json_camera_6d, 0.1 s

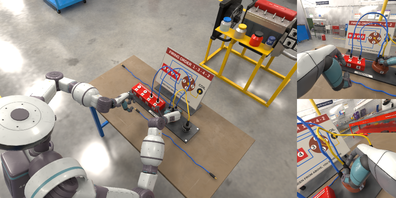R 179 82 1541, 6 -27 96, 100 5 -5, 1, tips 27 42 133, 29 71 135, 9 56 79. L -105 48 1501, 59 51 63, -22 85 -48, 15, tips 24 -33 133, 26 -83 135, 9 -54 93. Base. Camera 1369, 0 -62 -79
{"right": {"position": [0.179, 0.082, 1.541], "rotation": [0.035, -0.961, -0.275, 0.997, 0.050, -0.051], "gripper": 0.001, "thumb": [0.027, 0.042, 0.133], "index": [0.029, 0.071, 0.135], "middle": [0.009, 0.056, 0.079]}, "left": {"position": [-0.105, 0.048, 1.501], "rotation": [0.775, -0.147, -0.614, -0.221, 0.848, -0.481], "gripper": 0.015, "thumb": [0.024, -0.033, 0.133], "index": [0.026, -0.083, 0.135], "middle": [0.009, -0.054, 0.093]}, "base": [0.000, 0.000, 0.000]}

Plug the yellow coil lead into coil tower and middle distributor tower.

{"right": {"position": [0.179, 0.085, 1.543], "rotation": [0.036, -0.963, -0.267, 0.998, 0.051, -0.049], "gripper": 0.000, "thumb": [0.029, 0.058, 0.125], "index": [0.030, 0.057, 0.126], "middle": [0.009, 0.055, 0.079]}, "left": {"position": [-0.105, 0.047, 1.500], "rotation": [0.775, -0.147, -0.614, -0.221, 0.849, -0.481], "gripper": 0.016, "thumb": [0.024, -0.033, 0.133], "index": [0.025, -0.084, 0.135], "middle": [0.009, -0.054, 0.093]}, "base": [0.000, 0.000, 0.000]}
